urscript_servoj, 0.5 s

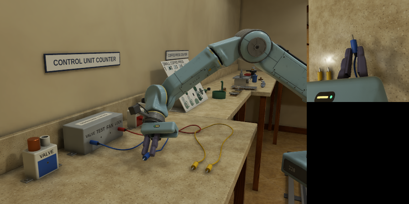R joints 7 51 -6 77 49 67 60, 738 21 50, 36 67 -65, 80 -58 -16, 12. Torso joints 463. Camera 867 686 336, -21 -95 -21, -98 22 0
servoj([0.1144, 0.8855, -0.1078, 1.3407, 0.8482, 1.1703, 1.0520])
rq_move(211)
set_torso([0.463])

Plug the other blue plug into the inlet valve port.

servoj([0.0525, 0.9139, -0.1841, 1.2568, 0.9862, 1.1284, 1.4339])
rq_move(255)
